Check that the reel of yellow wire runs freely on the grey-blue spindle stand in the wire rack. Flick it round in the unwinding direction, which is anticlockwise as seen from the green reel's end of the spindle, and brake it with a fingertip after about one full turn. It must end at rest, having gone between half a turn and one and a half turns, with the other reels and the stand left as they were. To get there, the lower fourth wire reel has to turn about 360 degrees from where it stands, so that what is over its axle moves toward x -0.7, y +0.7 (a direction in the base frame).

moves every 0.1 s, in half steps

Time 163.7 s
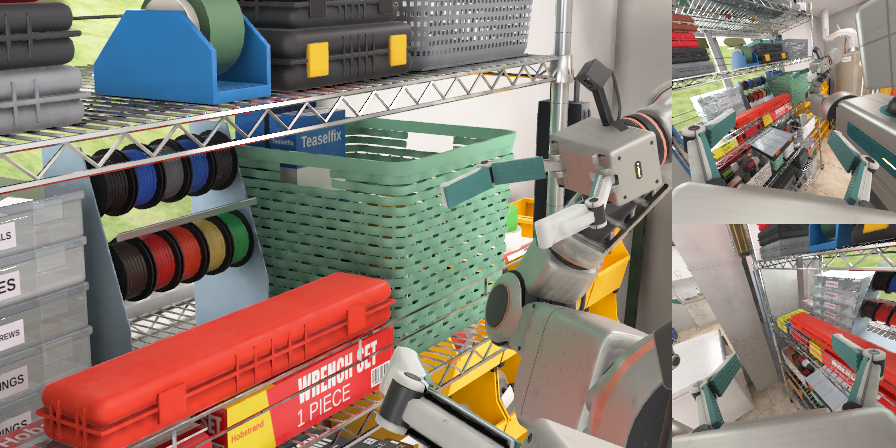C513 R538560510415529457454495588144e562607580 L527559386491507599592538505144e539636299

R500500500500500500460
R487500490495506494460
R467498475489516486460
R447500460481526479460
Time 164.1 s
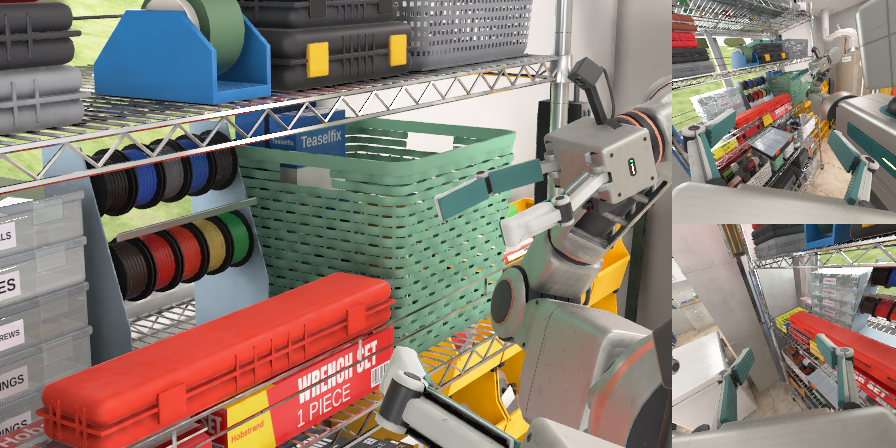C513 R535560508414532460458500591104e564606580 L527559386491507599592538505144e539636299

R438502452477530478460
R434508453472530479460
R431512458471530480460
R428514465471532483460
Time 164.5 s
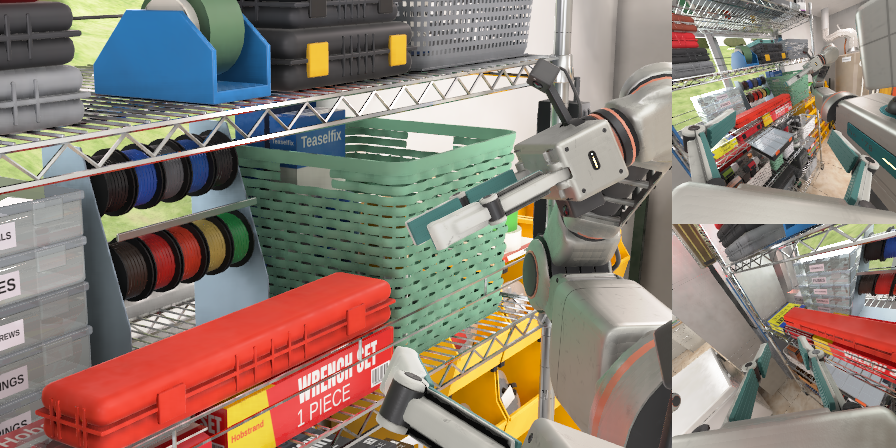C513 R523561501412538471477519595043e573595581 L527559386491507599592538505144e539636299

R428518471472532484460
R428520478474534487468
R427524486476536489500
R426526498477540490500
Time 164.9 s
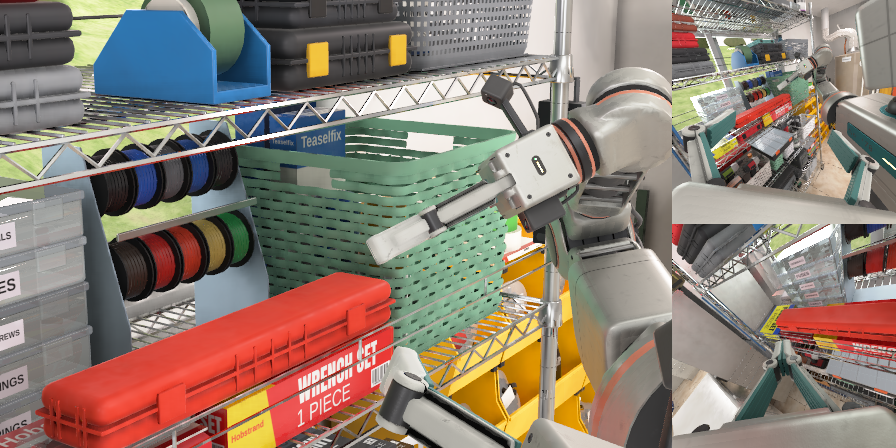C513 R511564497411542483498534594000e580583579 L527559386491507599592538506144e539636299

R427530508479542494500
R427530521483544495500
R427534533487544497500
R426536549490546500500e490448478
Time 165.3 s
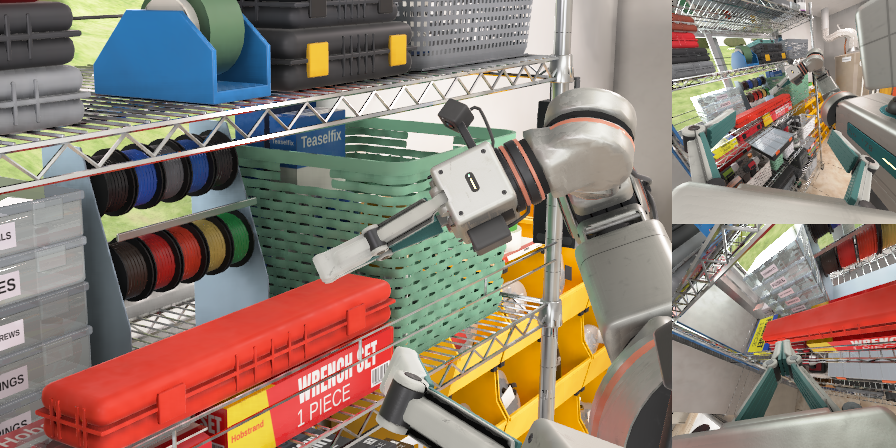C513 R499570501411545502523542588000e582570575 L527559386491507599592538506144e539636299

R425540560494546502500e484458480
R425544576497546505500
R428546589501544507500
R434546602506542508500
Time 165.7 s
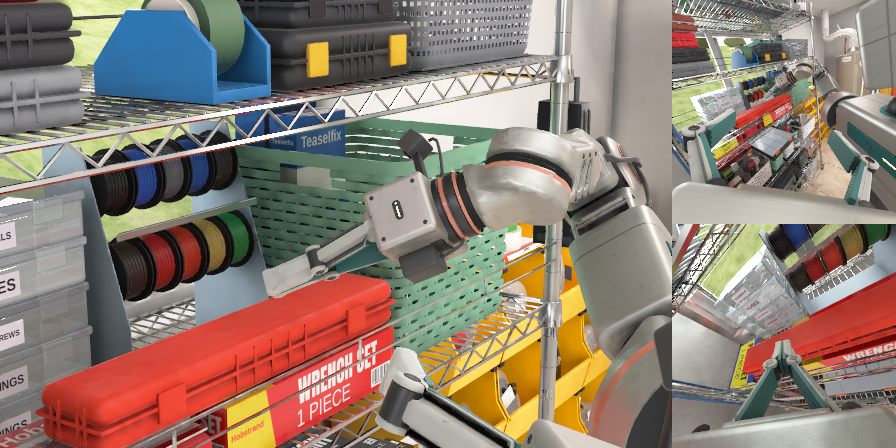C513 R486577513413543524544544578000e579565572 L526559386491507599592538506144e539636299

R439544613511538507500
R446538618515532506500
R451532624518526503500
R459524628522522495500e520518512
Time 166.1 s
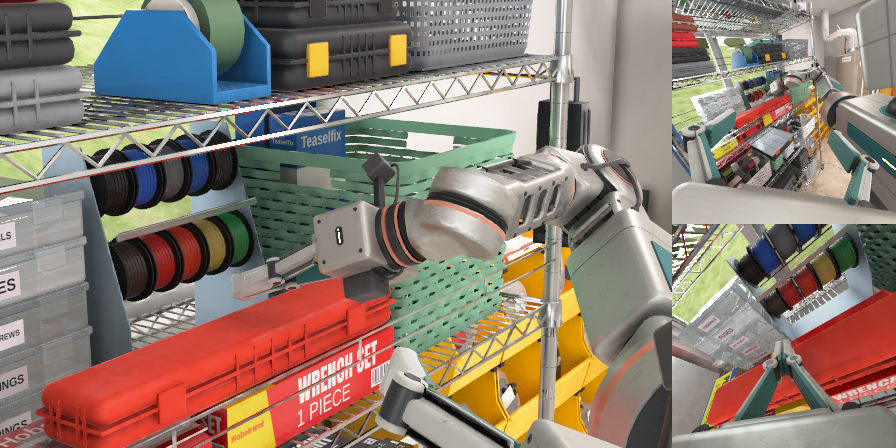C513 R477584533418538543556539573000e578568573 L527559386491507599592538506144e539636299

R469516633525516490500e538506505
R483506635530512483500
R498496635534508478500
R512490629534506478500
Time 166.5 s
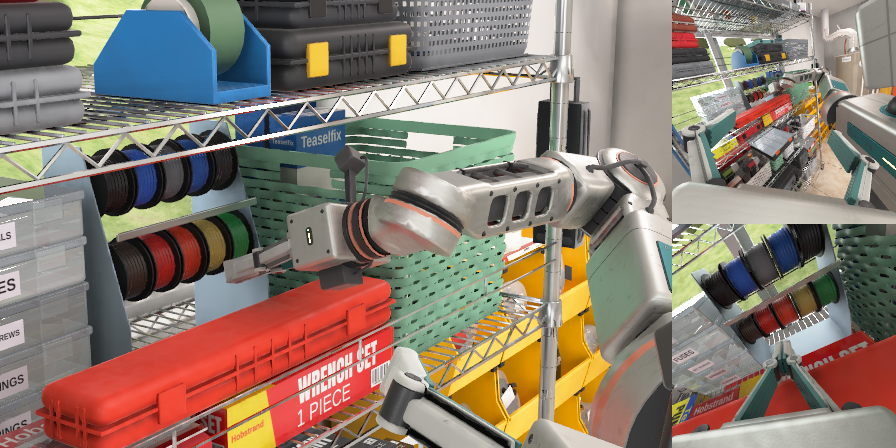C513 R474585555425537554564521574000e585569575 L527559386491507599592538506144e539636299

R520482617532502479500
R524480596529500485500
R524480578524498488500
R518486555517500492500
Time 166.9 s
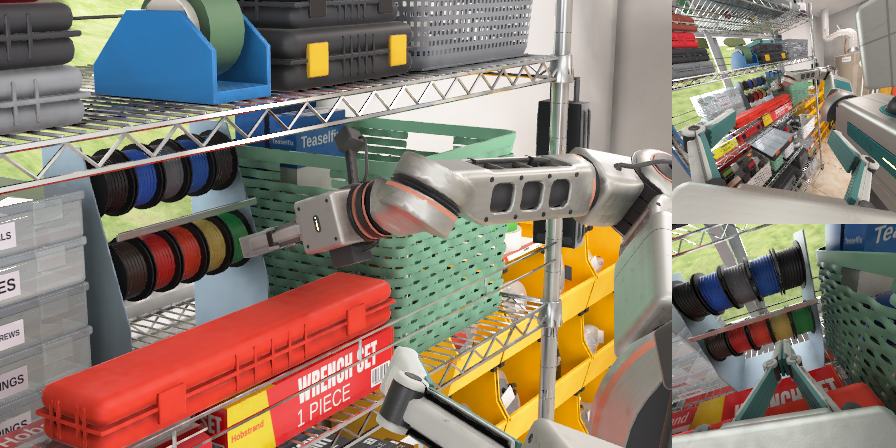C513 R477582571428535559564503576000e596569574 L527559386491507599592538505144e539636299

R509494531509500495500
hold
hold
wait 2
R497498500
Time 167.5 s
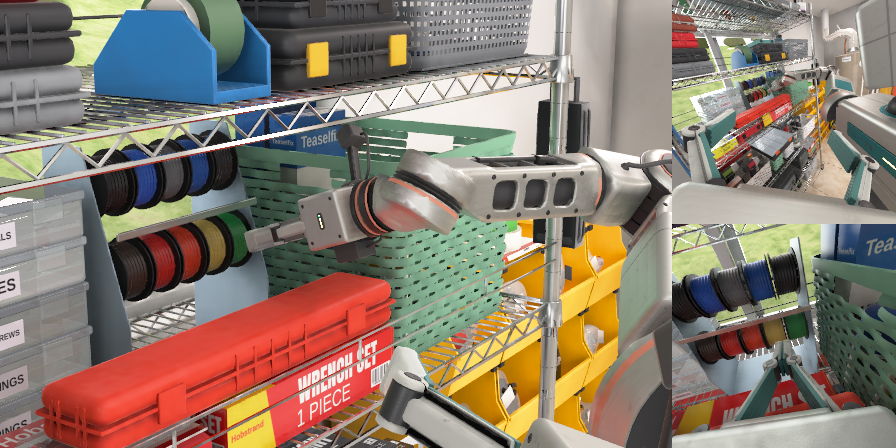C513 R478581574428534561565500576000e599569573 L527559386491507599592538505144e539636299

R494498502
R488496504501500502500
R487496506
R487496506
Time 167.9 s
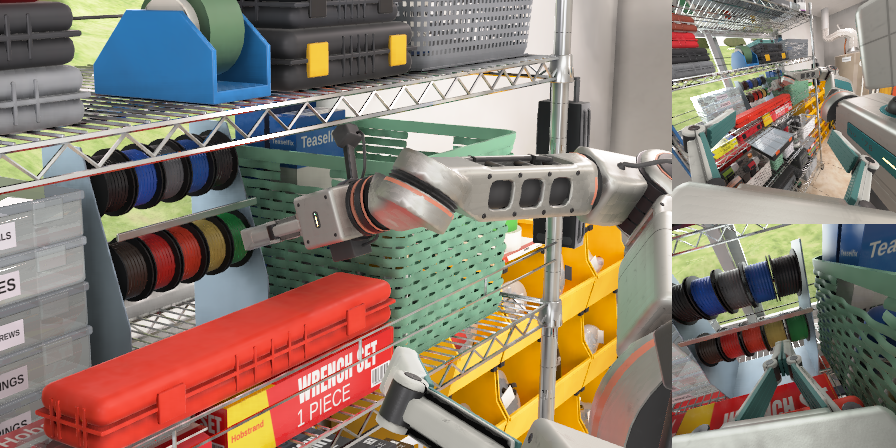C513 R477581574428534561565500576000e598569574 L527559386491507599592538505144e539636299

R487496506501500502500
R487496506
R487496506504500502500
R487496506
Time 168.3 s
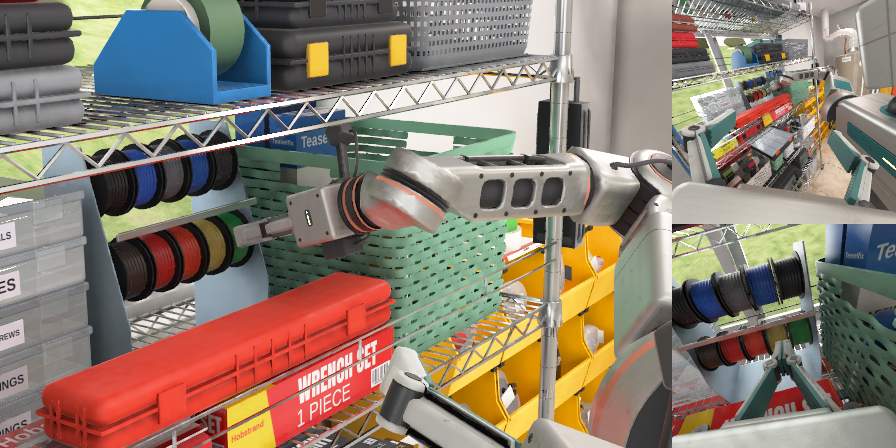C513 R474580575428533561565500576000e596569574 L527559386491507599592538506144e539636299

R487496506
R487496506501500502500
R487496506
R487498506501500502500
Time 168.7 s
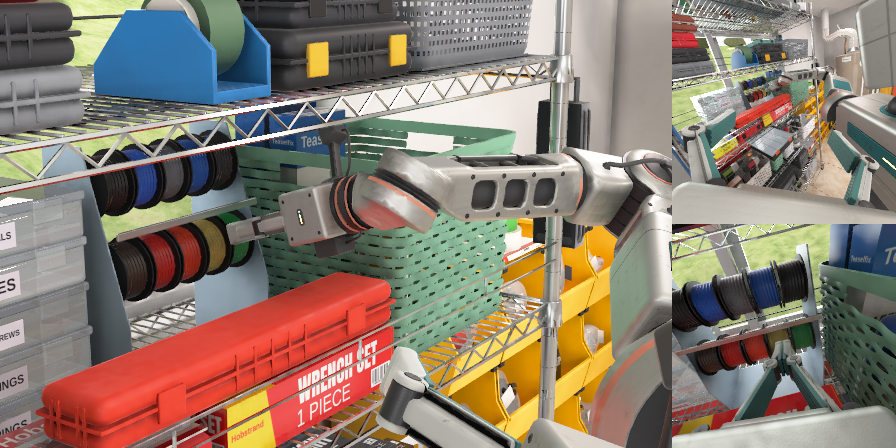C513 R472579576428532561565500576000e594569574 L527559386491507599592538506144e539636299

R487496506
R487496506501500502500
R488498504
R488502504
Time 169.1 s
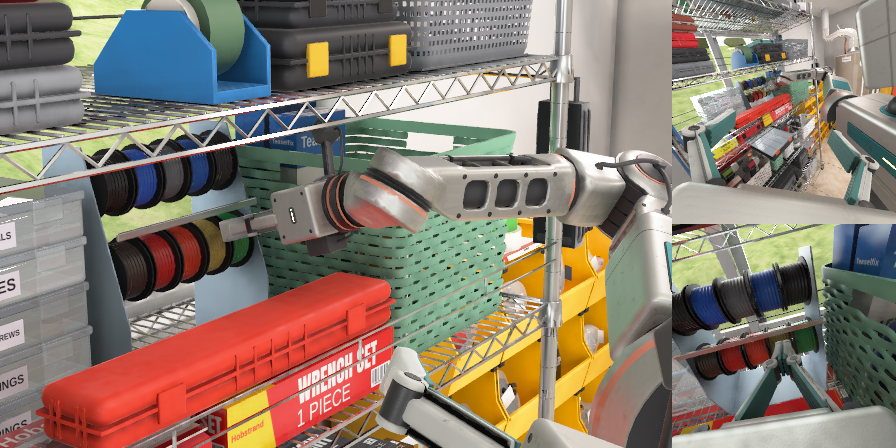C513 R470579577428531562565500576000e592570575 L527559386491507599592538506144e539636299

R488504507
R488506507499500498500
R489504509
R491504508
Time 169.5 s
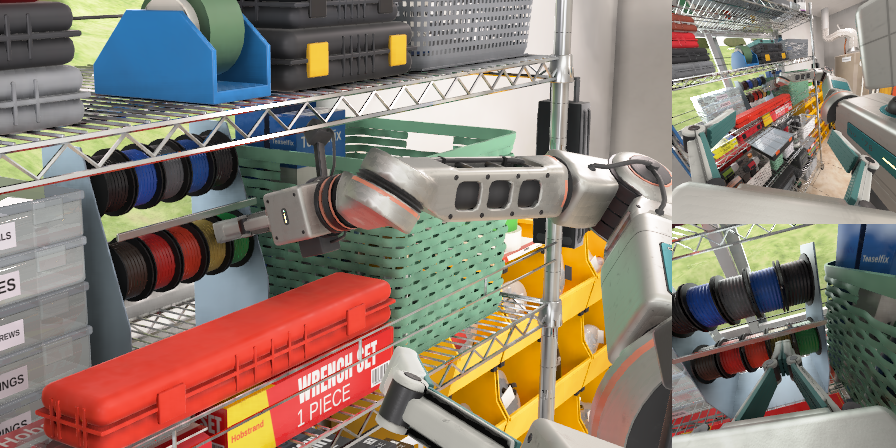C513 R468580578428531562565500576000e590570575 L527559386491507599592538505144e539636299

R492504506499500498500
R492504506
R489506506499500498500
R498502501500500500500
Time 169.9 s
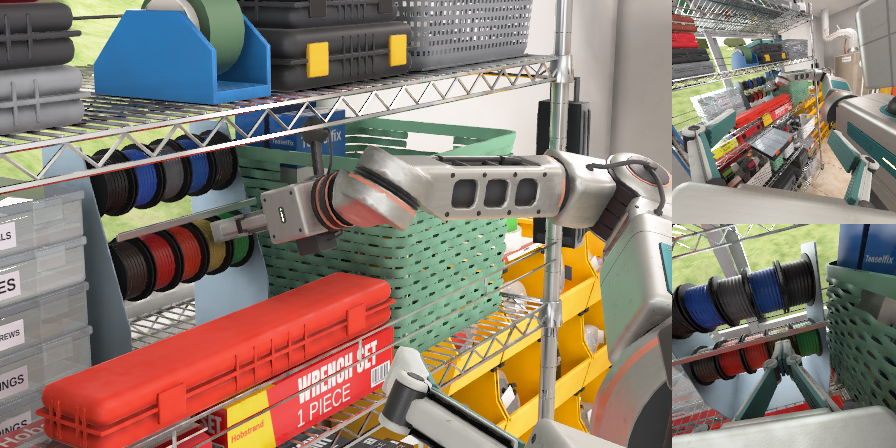C513 R467579579428532561565500576000e589570575 L527559386491507599592538506144e539636299

R500504500
hold
hold
hold
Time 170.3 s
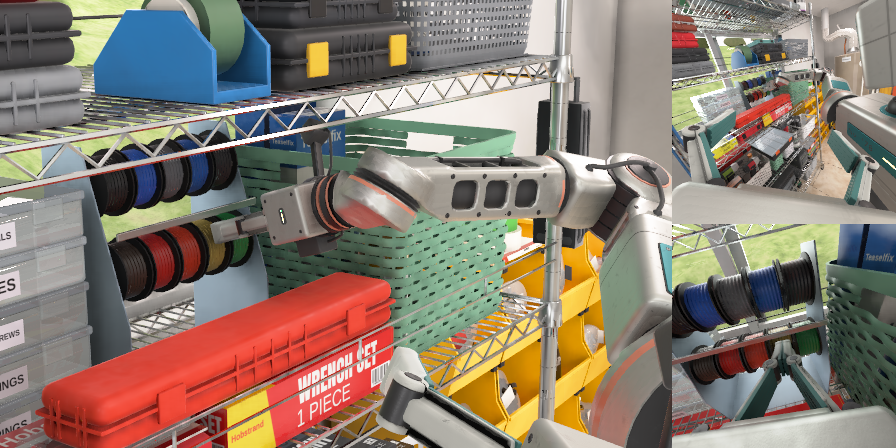C513 R467580579428532561565500576000e590570575 L527559386491507599592538505144e539636299

hold
R498500501499500498500
R497502503496498498500
R500514500493498495500
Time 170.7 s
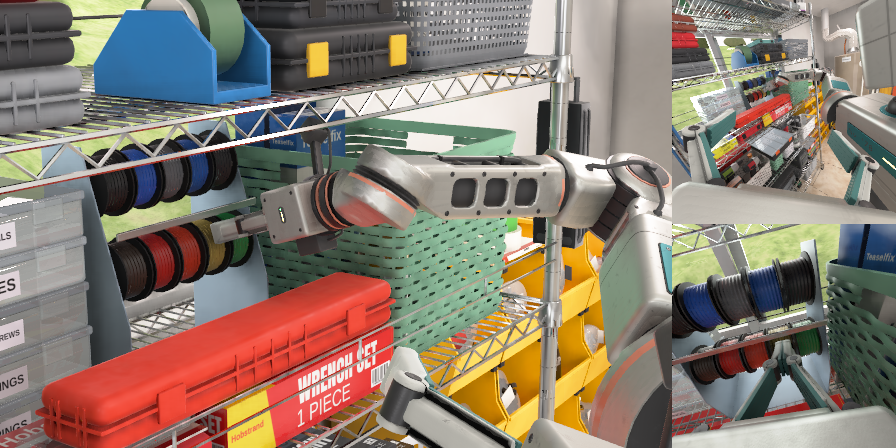C513 R467580579428533561564500577000e590570575 L527559386491507599592538505144e539636299

R505528496491498489500
R508540494489500486500
R507544492487500484500
R503548495486500483500
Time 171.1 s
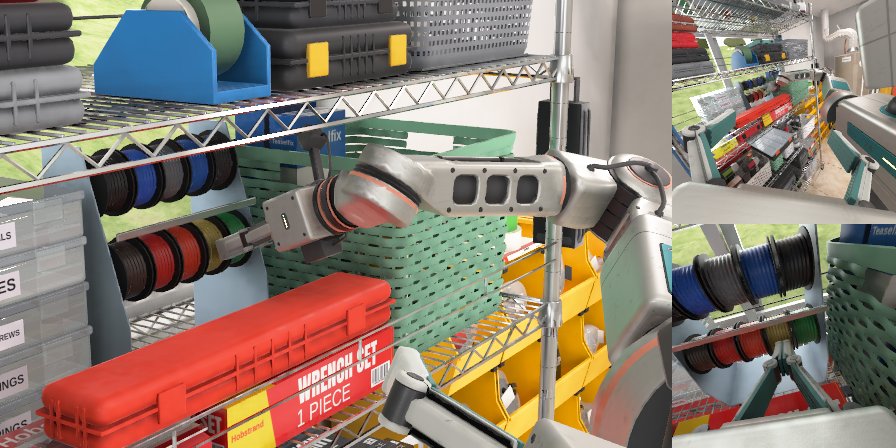C513 R469586577430542558564500577000e590571575 L527559386491507599592538505144e539636299

R496550501486500483500
R486546508486500483500
R482540512487500484500
R496530501491500489500
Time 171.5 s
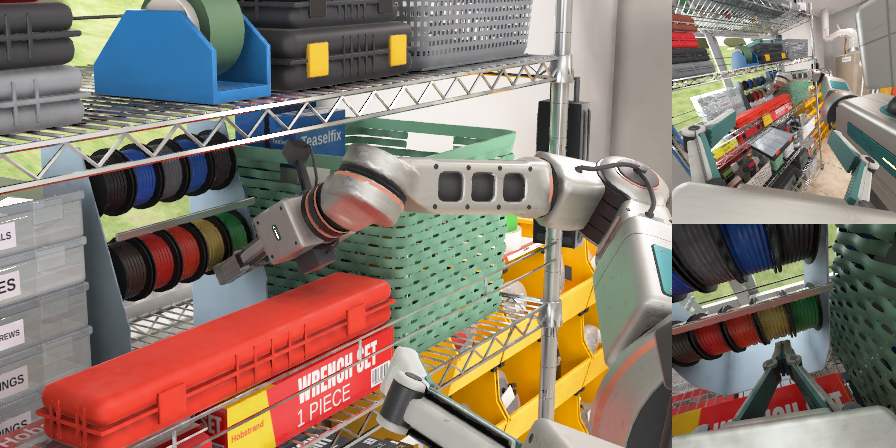C513 R468593578435553554564500577000e587571576 L527559386491507599592538506144e539636299

R514514489
R531480478506500508500
R532442479518500522500
R509416495525500531500
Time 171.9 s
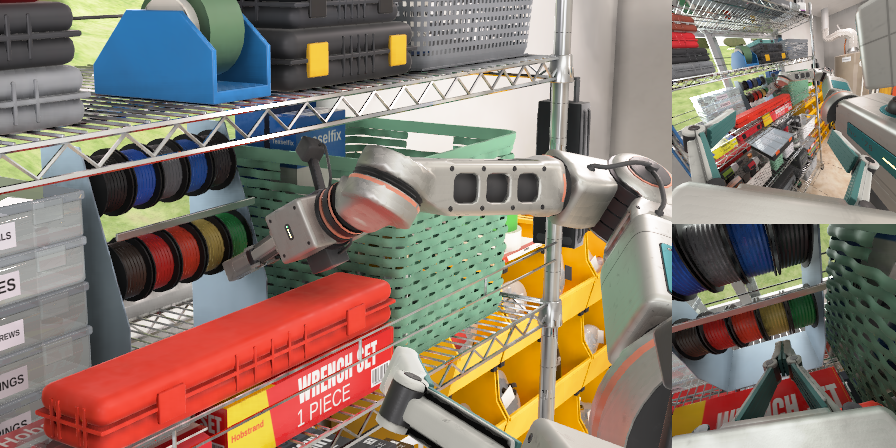C513 R472589575432546557564500577000e590570575 L527559386491507599592538505144e539636299

R483414514526500533500
R468442524
R468478521508500509500
R485510510497500497500
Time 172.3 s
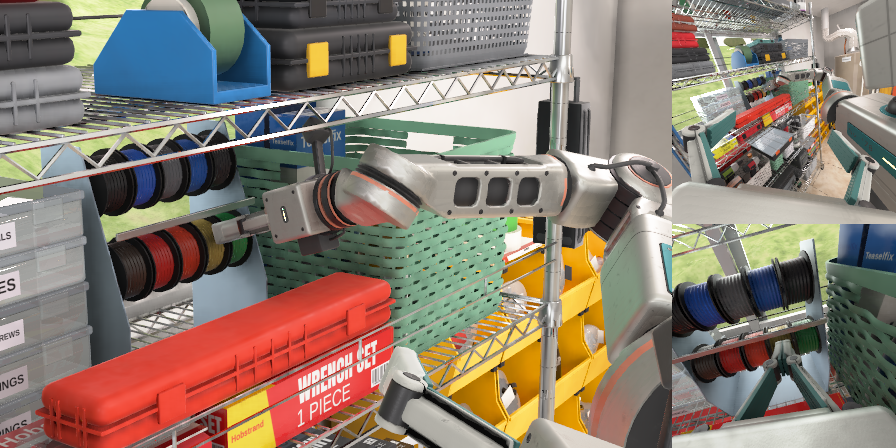C513 R467580579428533560564500577000e591570575 L527559386491507599592538505144e539636299

R499528498492500491500
R509536492490500488500
R509542492487500484500
R505546496486500483500
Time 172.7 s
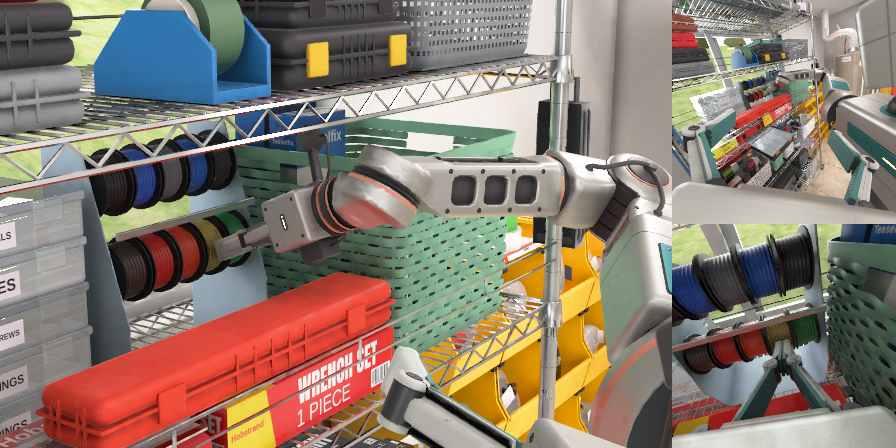C513 R469586578430542558564500577000e590571575 L527559386491507599592538505144e539636299

R497548500486500483500
R488546507486500483500
R483542511487500484500
R497530503490500488500
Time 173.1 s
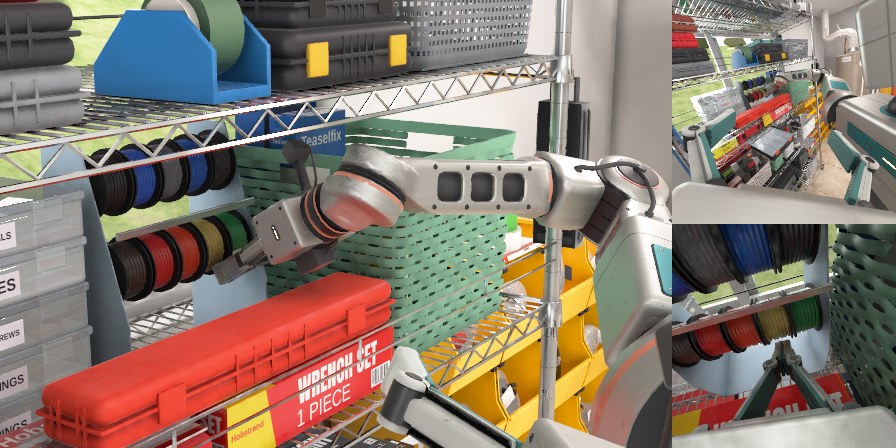C513 R467593578435553555564500577000e587571576 L527559386491507599592538506144e539636299

R517514489495500494500
R534480478506500508500
R534444478518500522500
R509418495525500531500
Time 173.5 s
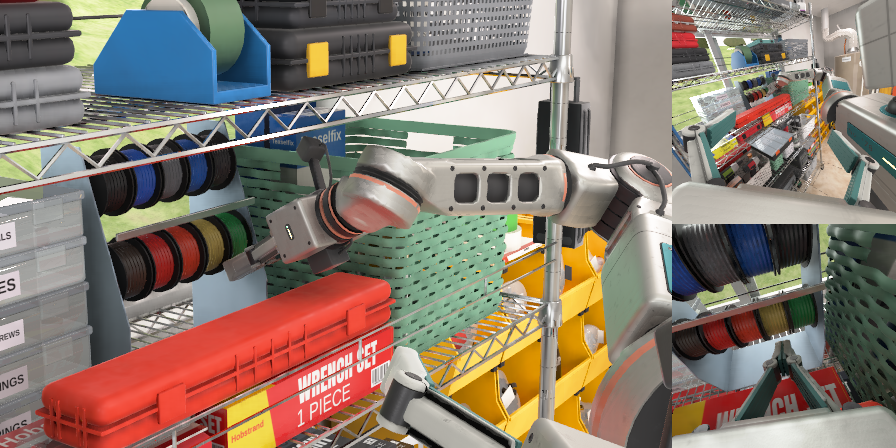C513 R472589576432546557564500577000e591570575 L527559386491507599592538505144e539636299

R482414512526500533500
R466442522
R468476521508500509500
R483510511497500497500
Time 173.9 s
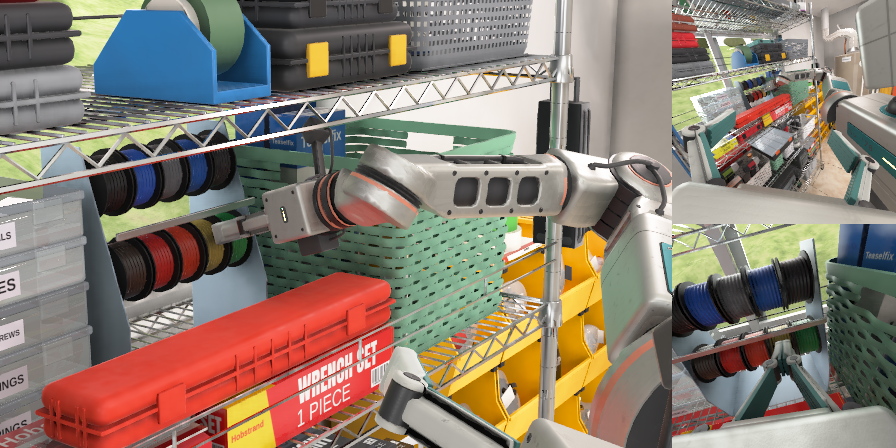C513 R467580579428533560564500577000e591570575 L527559386491507599592538505144e539636299

R497528500492500491500
R508538494489500486500
R508544494487500484500
R505546496486500483500
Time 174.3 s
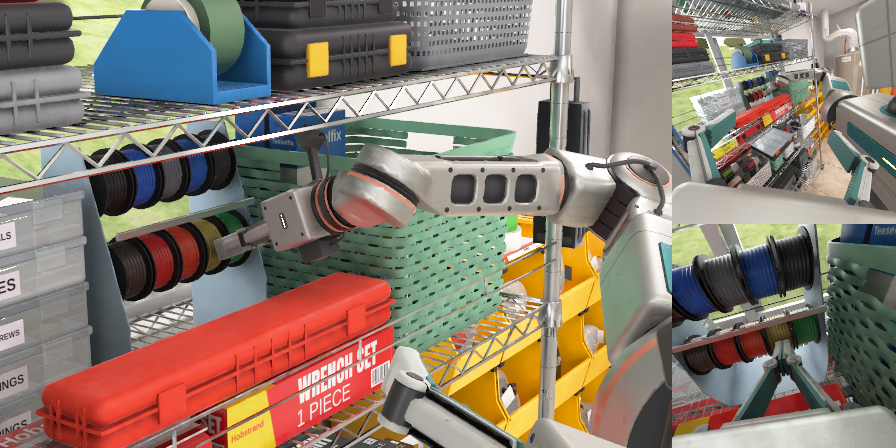C513 R469586578430542558564500577000e590570575 L527559386491507599592538505144e539636299

R497548500486500483500
R488548507486500483500
R483542511487500484500
R498530501490498488500
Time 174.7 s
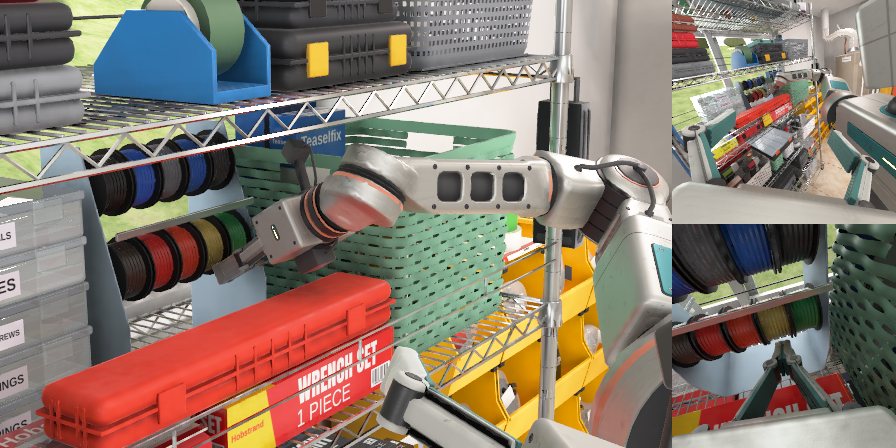C513 R467593579435553555564500576000e587571575 L527559386491507599592538506144e539636299

R517514489495498494500
R534480478506500508500
R534444478518500522500
R508418494525500531500
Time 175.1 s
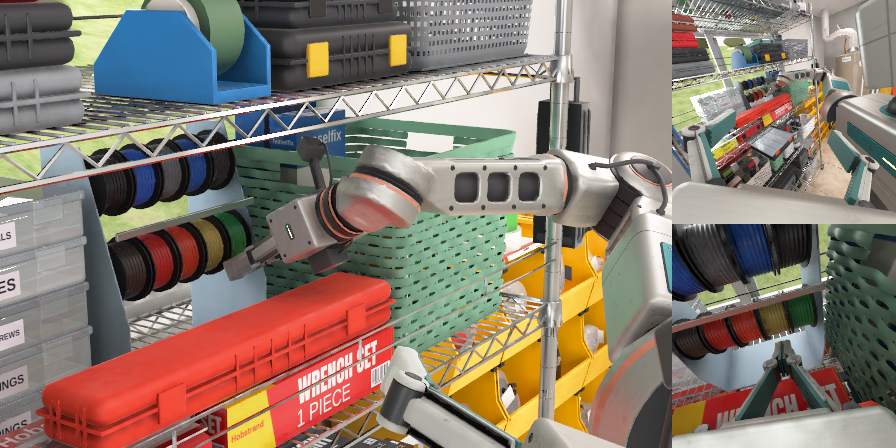C513 R472589576432546557564500577000e591570575 L527559386491507599592538505144e539636299

R482416512527500530500
R466444522519500521500
R468478524508500509500
R483510511497500497500
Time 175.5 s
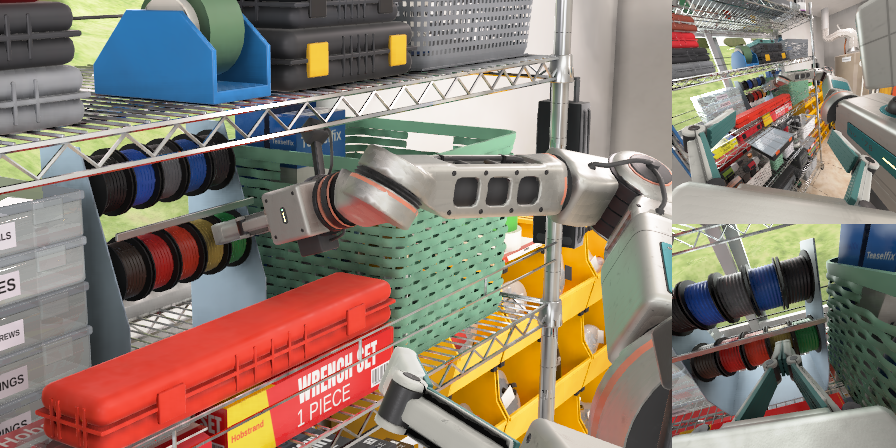C513 R467580579428533560564500577000e591570575 L526559386491507599592538505144e539636299

R498526501492500491500
R508538494489500486500
R509542492489500486500
R505546496487500484500
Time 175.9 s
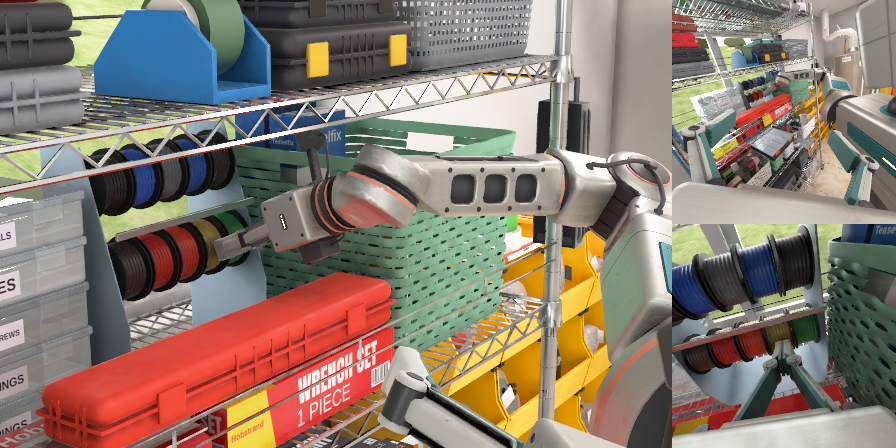C513 R468586578430542558564500577000e590570575 L527559386491507599592538505144e539636299

R497546500486500483500
R488546507486500483500
R480538511486500486500
R482526509
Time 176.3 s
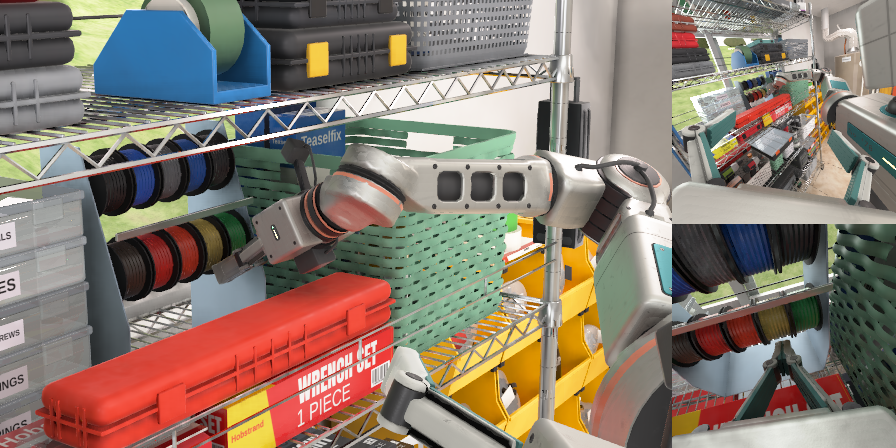C513 R467593579435553555564500577000e587571575 L527559386491507599592538506144e539636299

R488512507
R494502502499500498500
hold
hold
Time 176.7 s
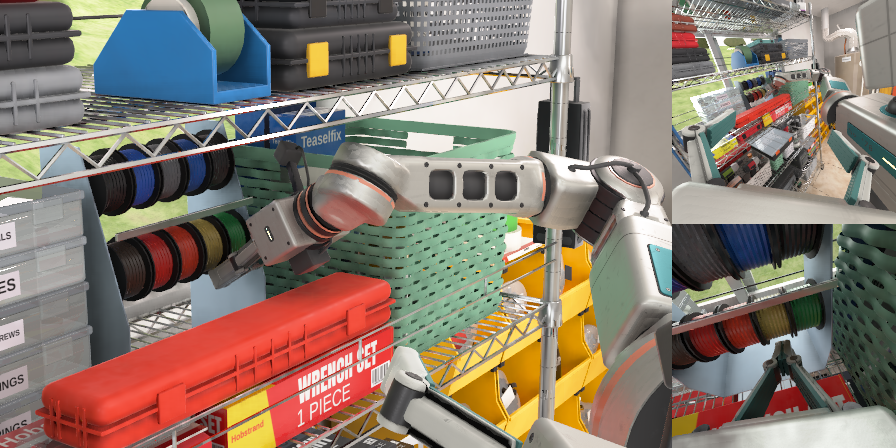C513 R466594579436554554564500577000e585571576 L527559386491507599592538505144e539636299

hold
hold
R518498488501500502540
R531496472503500503540
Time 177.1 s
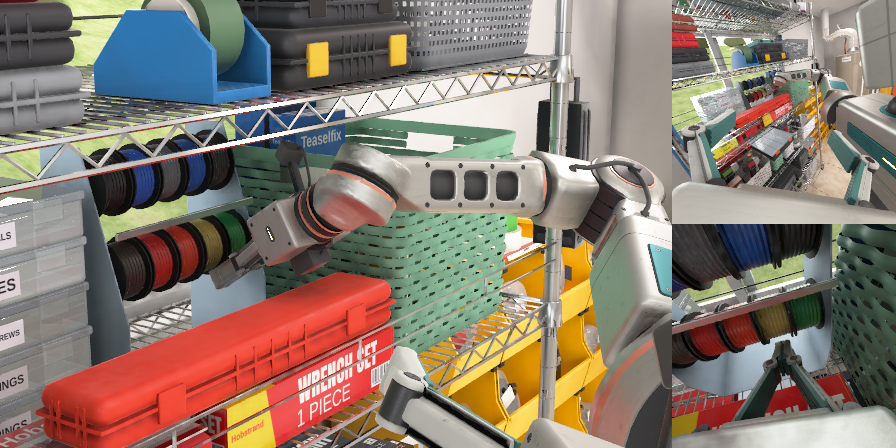C513 R467594578435554554564500577002e586571575 L526559386491507599592538505144e539636299

R534474447509500511540
R521450427515498519540
R503444405519498523540
R496454393519496523540
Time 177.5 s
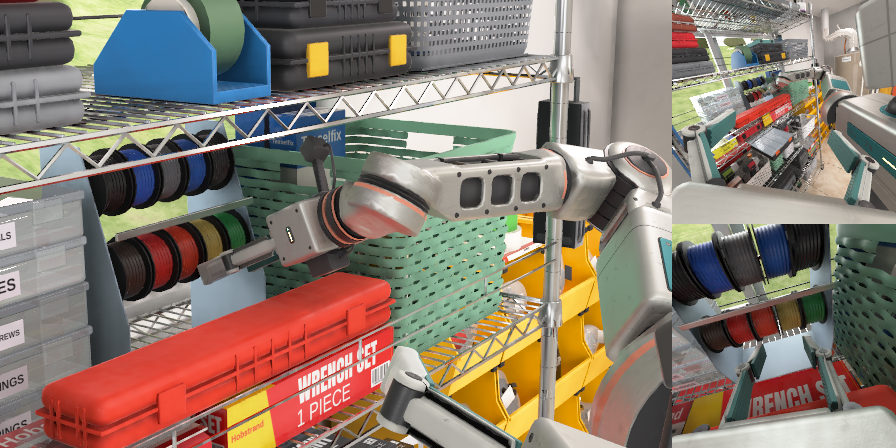C513 R471587566430542558564500577077e588567573 L527559386491507599592538505144e539636299

R502474385516496520540
R520488384514494517540
R539496386509496511540
R556496394504496505500
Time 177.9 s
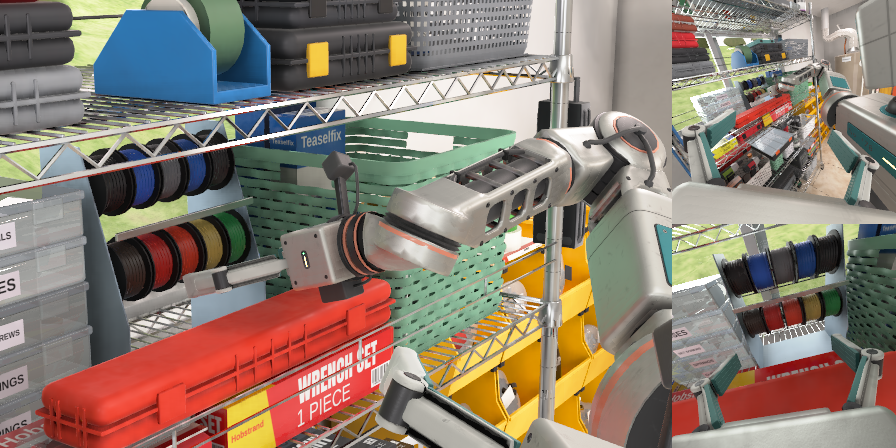C513 R474584546426531559562500578144e583557568 L527559386491507599592538505144e539636299

R569490401496498495500
R577484407490500488500
R583480412485502484500
R583482418483502483500
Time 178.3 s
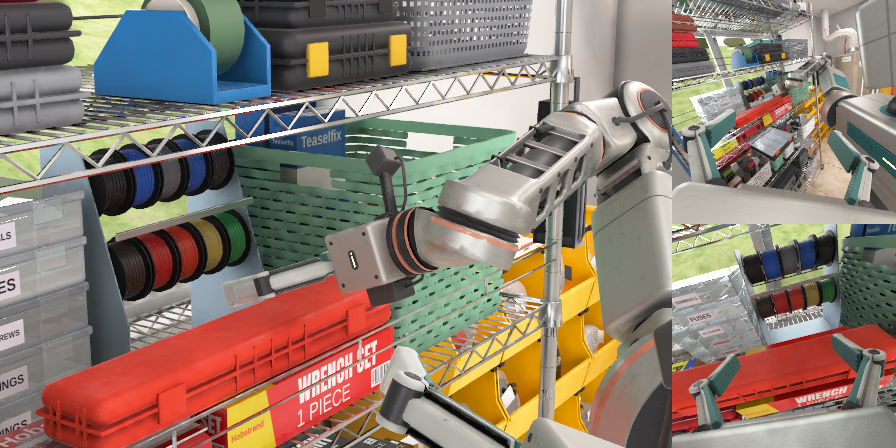C513 R487582531427538557562501578144e584547561 L527559386491507599592538505144e539636299

R560488444
R533494471
R511500491496500495500
hold
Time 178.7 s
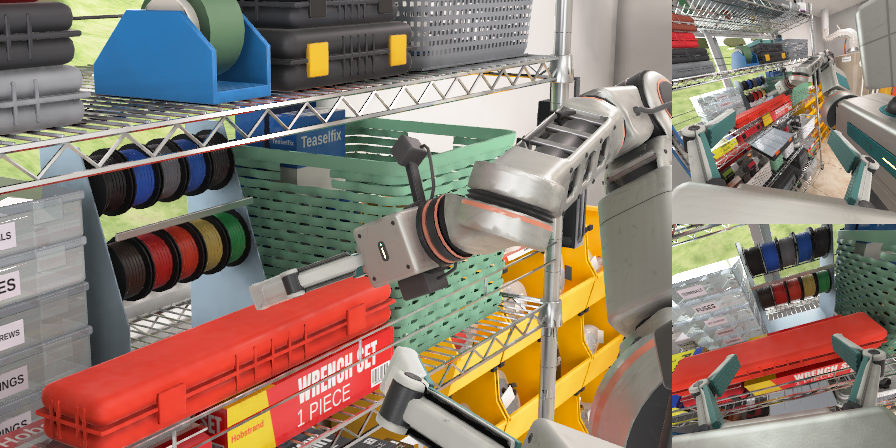C513 R493581525429543556563501578144e586544558 L527559386491507599592538505144e539636299

hold
hold
hold
hold
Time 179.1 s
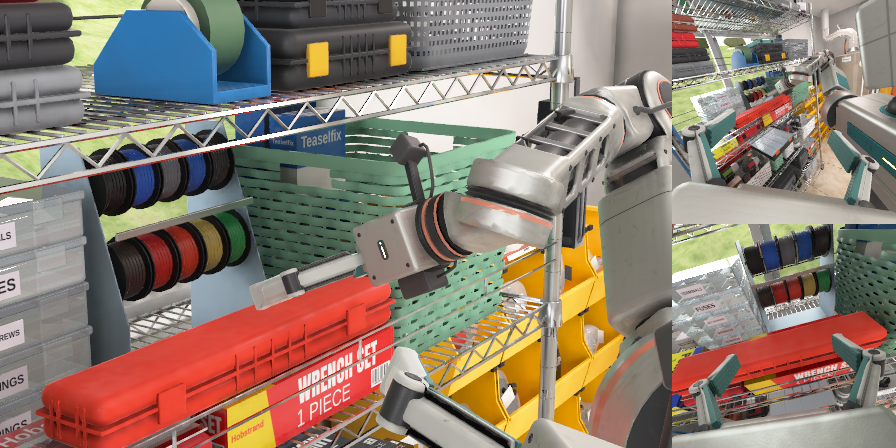C513 R493581525430544556563501578144e586544558 L527559386491507599592538505144e539636299

hold
hold
hold
hold
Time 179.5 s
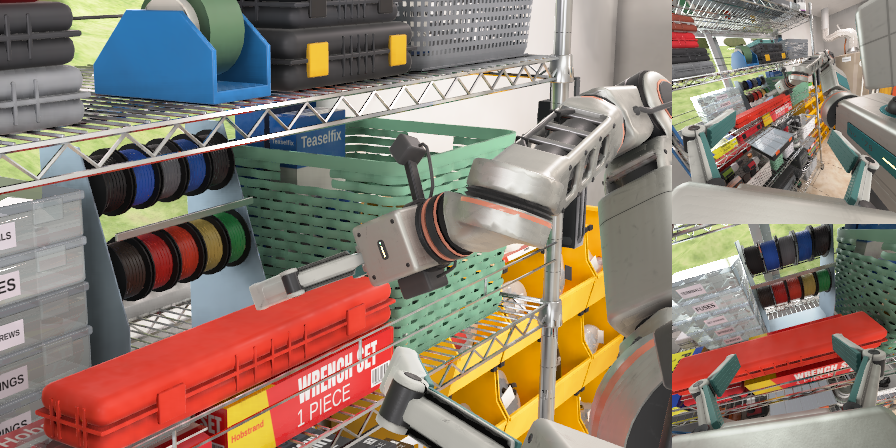C513 R493581525430544556563501578144e586544558 L527559386491507599592538505144e539636299

hold
hold
hold
hold
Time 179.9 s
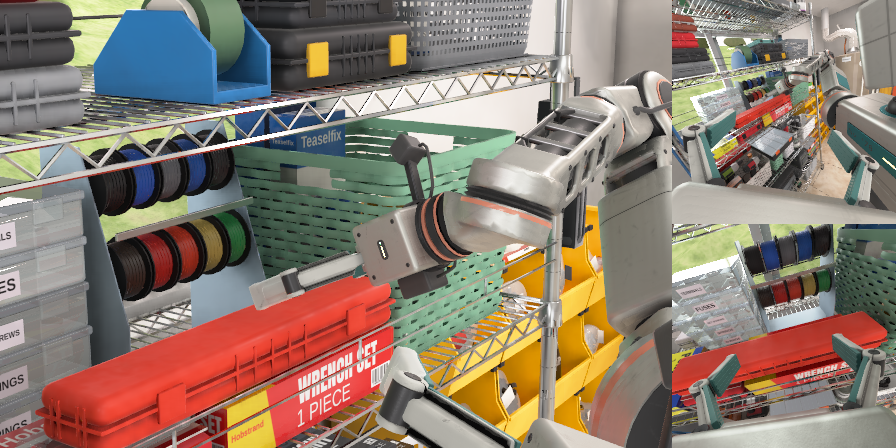C513 R493581525430544556563501578144e586544558 L527559386491507599592538505144e539636299

done
